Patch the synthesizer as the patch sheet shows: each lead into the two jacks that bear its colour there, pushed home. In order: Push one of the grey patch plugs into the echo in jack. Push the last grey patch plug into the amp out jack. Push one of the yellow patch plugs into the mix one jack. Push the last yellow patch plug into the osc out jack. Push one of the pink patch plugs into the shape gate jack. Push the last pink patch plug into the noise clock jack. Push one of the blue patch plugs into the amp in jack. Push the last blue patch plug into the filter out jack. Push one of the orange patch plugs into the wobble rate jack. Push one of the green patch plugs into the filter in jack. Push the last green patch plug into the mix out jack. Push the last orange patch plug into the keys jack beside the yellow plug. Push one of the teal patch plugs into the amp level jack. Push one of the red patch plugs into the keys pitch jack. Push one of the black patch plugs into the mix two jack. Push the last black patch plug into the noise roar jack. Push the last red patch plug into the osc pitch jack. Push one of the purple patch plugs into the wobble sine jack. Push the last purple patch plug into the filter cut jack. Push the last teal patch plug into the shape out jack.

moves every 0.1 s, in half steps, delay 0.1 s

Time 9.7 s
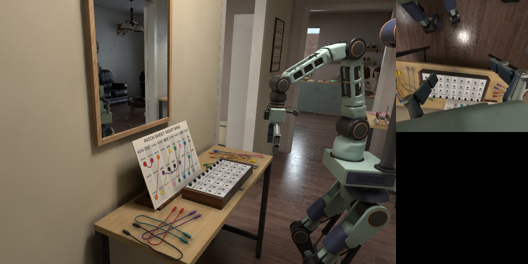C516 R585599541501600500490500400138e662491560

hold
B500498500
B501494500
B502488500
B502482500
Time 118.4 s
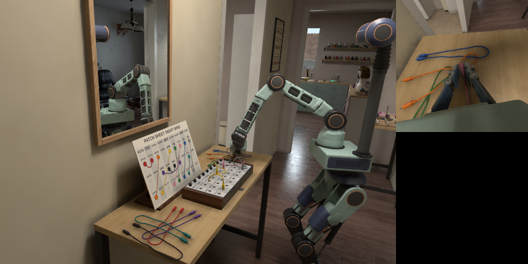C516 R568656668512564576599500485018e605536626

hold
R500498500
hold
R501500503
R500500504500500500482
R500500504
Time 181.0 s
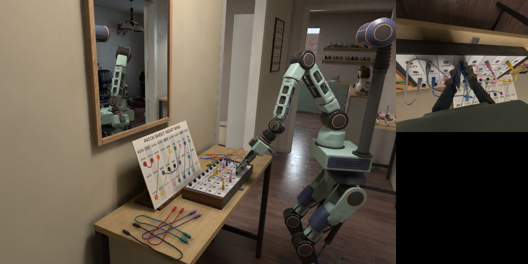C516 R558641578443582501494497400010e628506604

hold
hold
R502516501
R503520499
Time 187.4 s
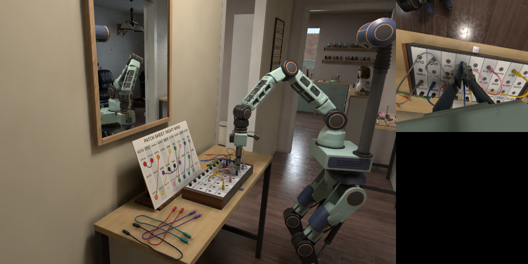C516 R555638578500600499494499400006e615519619

hold
hold
hold
hold
R500482500500500500505
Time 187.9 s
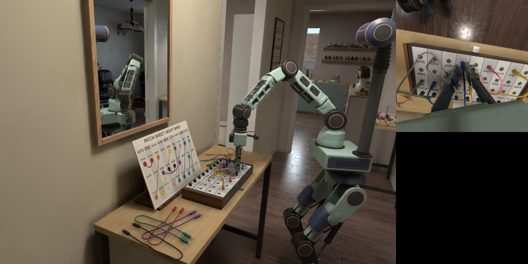C516 R555638578500600500494500400019e615519619

R500462500e514488509
R500438500498502499500
R499424502499506497500
R501426503499514497500
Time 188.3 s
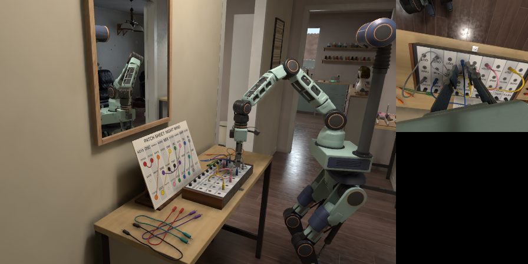C516 R555628578501600499493499400024e620515621

R504442506498524495500
R505462510497530492500
R504474512497534492500
R502476511497538492500
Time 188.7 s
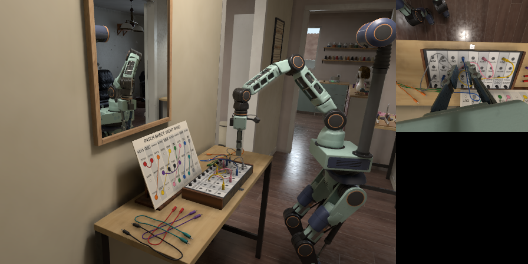C516 R555616579504600497475498403024e623511621

R504474512497540492500
R504476512497538492500
R504476512497538492500
R503476514497538492500
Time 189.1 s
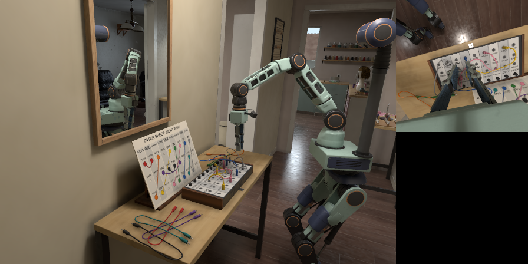C516 R556611582508599492448498415024e626510621

R505474515497538492500e508494512
R505474515497538492500
R504472517494538493500
R504468523494538493500
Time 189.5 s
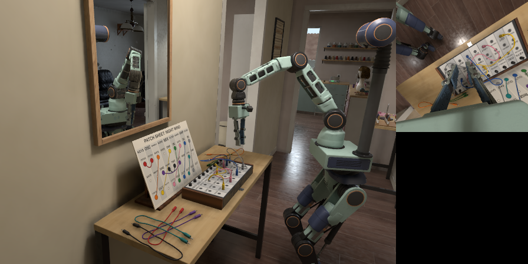C516 R557605585511599487425499434024e628508623

R506464530493538495500
R505464536493538495500
R505462538493538495500
R504464540493536497500
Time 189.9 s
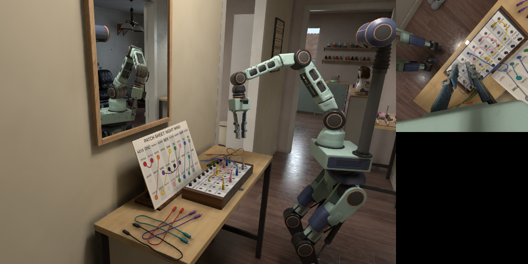C516 R558597592510597479409500458024e635504626

R504464546493536497500
R501466552493538497500
R500470556492538499500
R501476560492536499500
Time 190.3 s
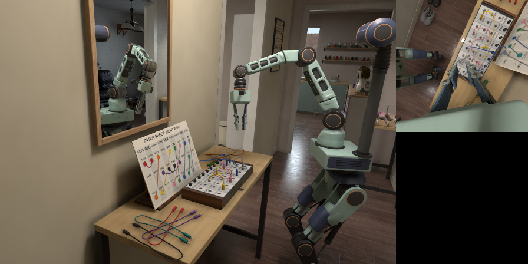C516 R558589602504596471401500485024e642500628

R499478564492538499500
R495484569492538499500
R494490571491538501500
R490496576493538502500
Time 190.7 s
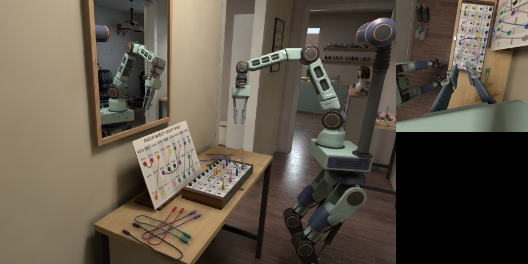C516 R558585617495594465401500514024e647499631

R491504574493538502500e514502525
R488512577492538503500
R486518576492538503500
R484526575494538504500
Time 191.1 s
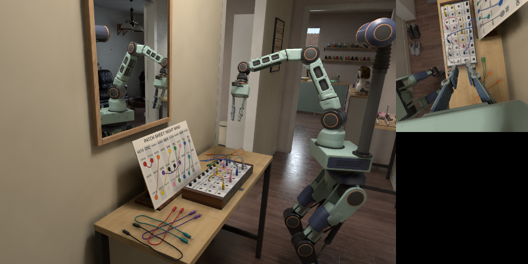C516 R555586633483591463409500542024e649500637

R482534575494538504500
R482542575494538504500
R483548573496538505500
R481554568495538507500
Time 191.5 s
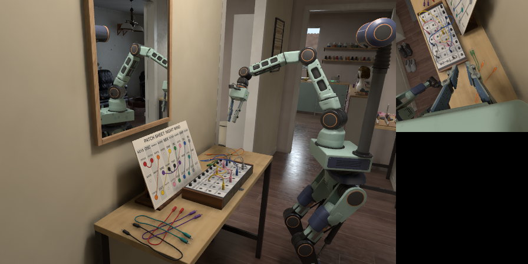C516 R551594649470589465425501566024e648502642

R479558565495538507500
R480566563497540507500
R479570560497540507500
R479574556497538507500
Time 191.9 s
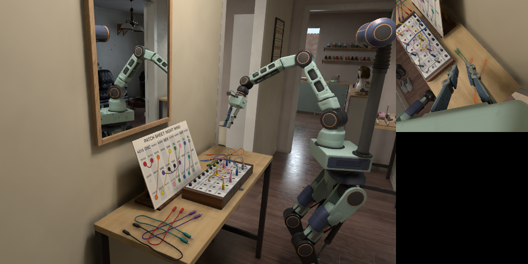C516 R547608663457586472446501584024e646506648

R477580555499538508500e487532540
R478584547499538508500
R477588543498538510500
R478586536499534508500
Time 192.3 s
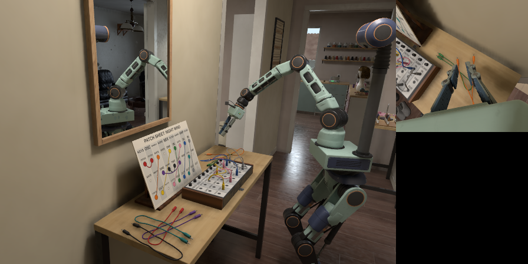C516 R542625674446583484473501596024e642514657

R482580531500530506500
R488560521500520504500
R493540512501512503500
R495516502
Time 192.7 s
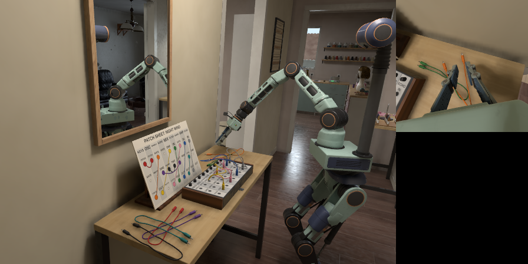C516 R538641680441580494491501600024e639523665

hold
R500500500
hold
R498502499499500502500
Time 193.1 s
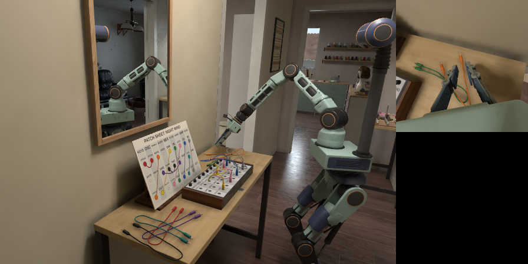C516 R538642680440580495492500600024e639523665

R491512496499500508500
R482522495499500515500
R472530494500500523500
R464536493499502532500
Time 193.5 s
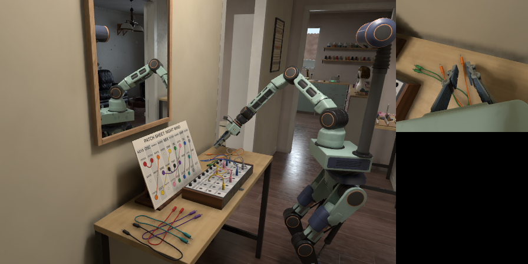C516 R534646679433574495492500600024e645534678

R462534498498502533500
R466532500499502532500
R477532500498502521500
R489532500498500510500
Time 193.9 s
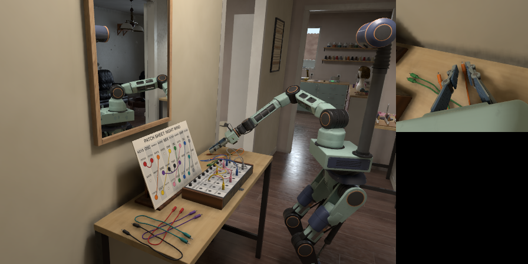C516 R527654679419559495494500600024e657565695

R496528499500500504500
R499522497
hold
hold
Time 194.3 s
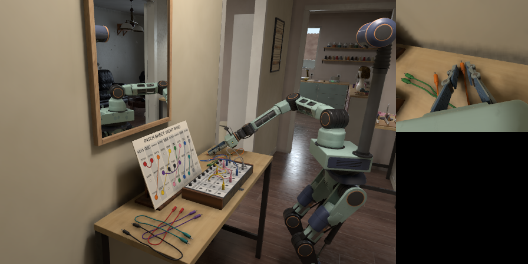C516 R527657679418557495494500600024e659572696

R500506500501500498476
R500502500
R500502500
hold
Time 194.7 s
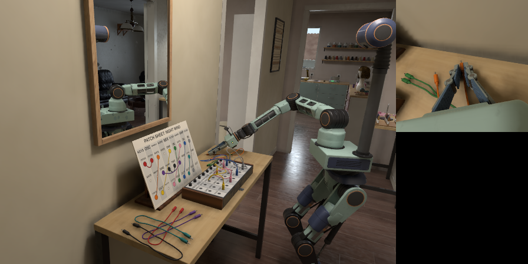C516 R527657679418557496494500600011e658572696

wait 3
R501502498
hold
hold
R503486499498498499500
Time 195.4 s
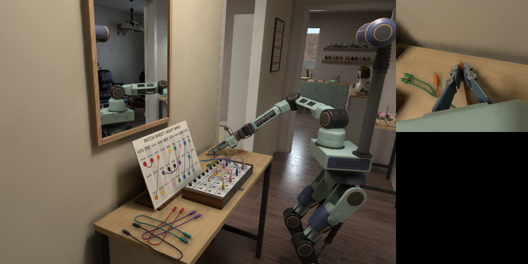C516 R527657679418557496494499600011e658572696

R507468498499496497500
R522444498500490494500
R538432495502482490500
R549432495503474486500
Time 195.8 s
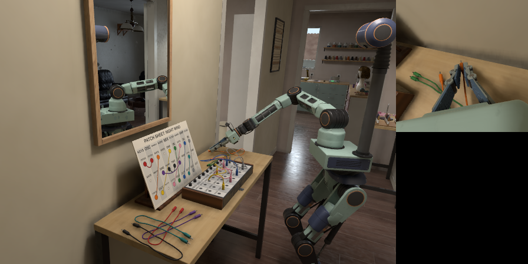C516 R532647678421560490487499599011e659554693

R552438494504468484500
R547446494504466484500
R538452495504466484500
R530454494506464485500e477444455
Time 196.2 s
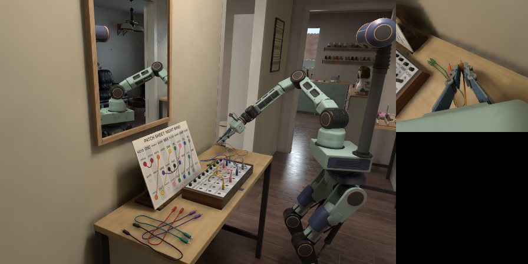C516 R542635677432569474464499593011e656531681

R525458490506462485500
R521462491508464486500
R517464489509464488500
R515462489509462488500
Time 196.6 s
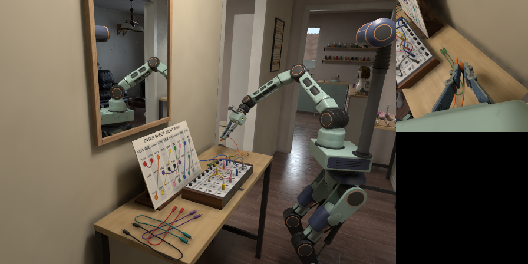C516 R547626675448577462440499580011e651524674

R513462488509464488500
R509464486511466487500
R510462485513466488500
R508460484512466490500
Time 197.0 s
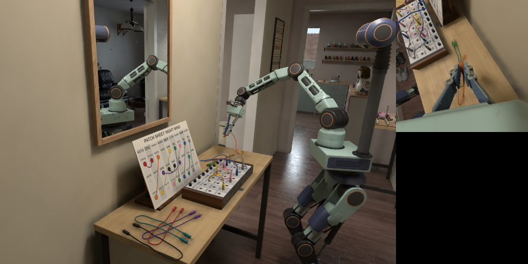C516 R549618672466584457421499561011e646522669

R509460486514464491500
R509462486516466491500
R508458484516466491500
R508456484515466493500
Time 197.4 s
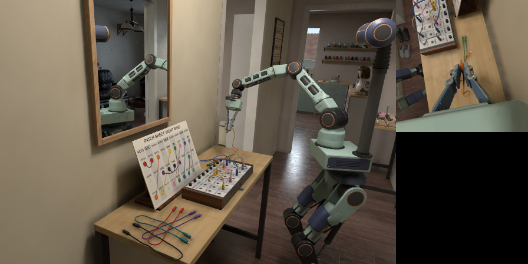C516 R552609669483590461408499538011e641519663

R508458486517466494500
R509458486517466494500
R511456487517466496500e493486478
R512454490516466498500e501484481
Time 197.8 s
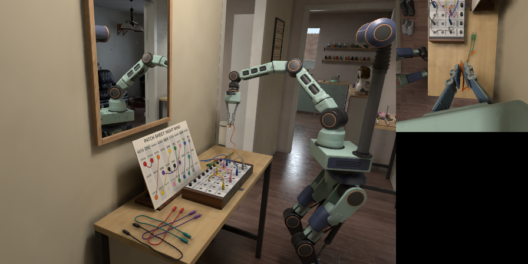C516 R554600666495595470401499513011e638516657

R515452493515466499500
R516452491517466500500
R516454491517466500500
R515450493517464500500
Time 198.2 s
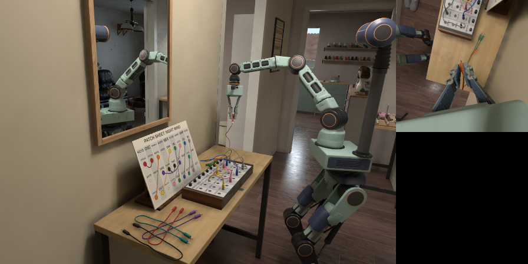C516 R557589664501598482401499487011e640511651

R516450498516466502500
R517448500516466504500
R518446503516466504500
R518446503515466506500
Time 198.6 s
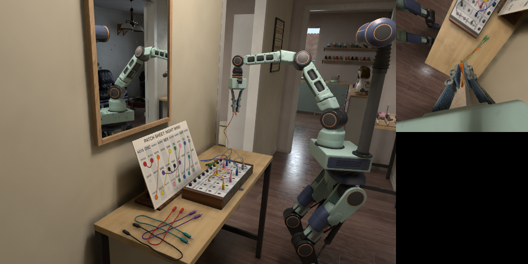C516 R561578664501600494408499462011e645505645

R518444505517466506500
R517442506516468508500
R515442510514466508500
R514436514514466509500e541478482
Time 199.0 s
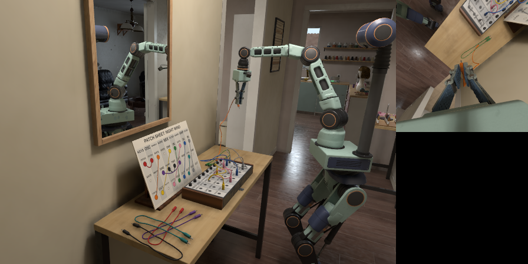C516 R564565666495600506421499439011e653499639

R511436515513468511500
R510446512510472508500
R505458508507478505500
R503460508505484504500
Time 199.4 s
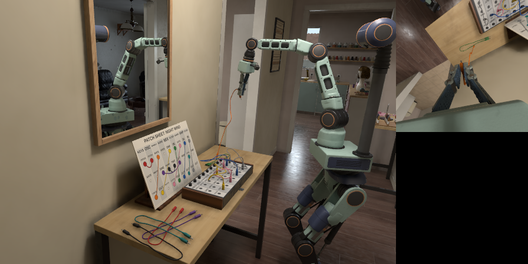C516 R566554668487598511435500424011e659495635

R506456507502488505500
R508454501500492504500
R508454495501494503500
R510454495504490501500
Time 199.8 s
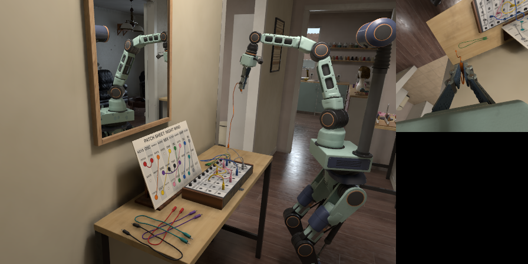C516 R568544668483598511441499419011e662494634

R509450499505484504500
R509450504504484506500
R507454505504488506500
R506456500503490503500
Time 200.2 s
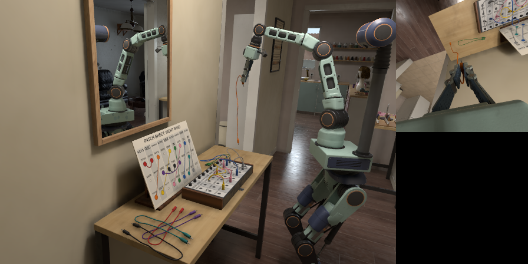C516 R570533669478597512450500413011e664493631

R508458495
R508468490500498500500
R505480491500498500500
hold
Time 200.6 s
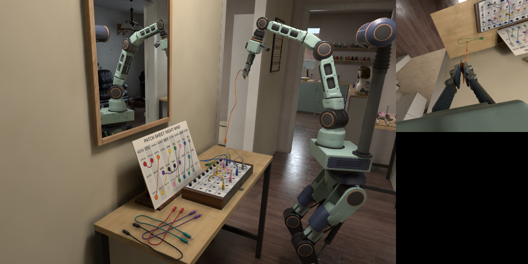C516 R572526667477597512453500412011e664493631

R501498498
R500500500
hold
hold
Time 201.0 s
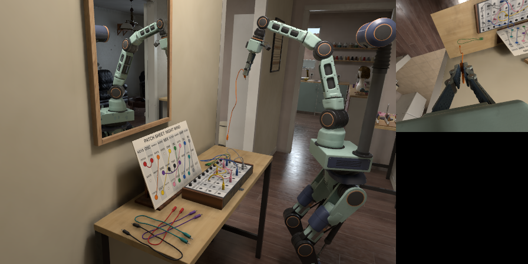C516 R572526667477597512453500412011e664493631

hold
hold
hold
hold
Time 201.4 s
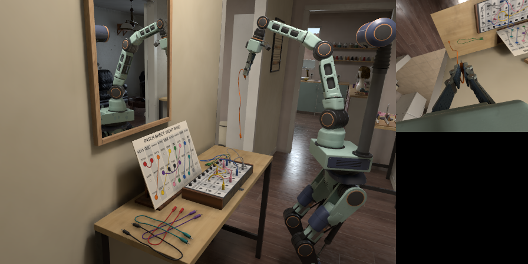C516 R572526667477597512453500412011e664493631

hold
hold
hold
hold
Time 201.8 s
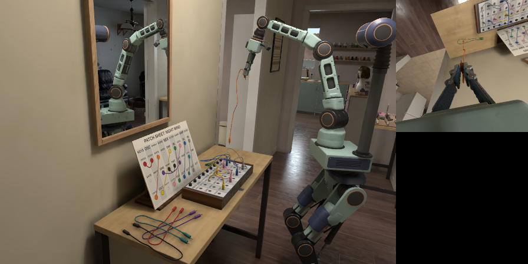C516 R572526667477597512453500412011e664493631

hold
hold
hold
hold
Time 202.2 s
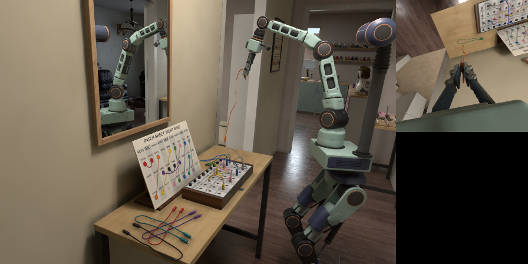C516 R572526667477597512453500412011e664493631

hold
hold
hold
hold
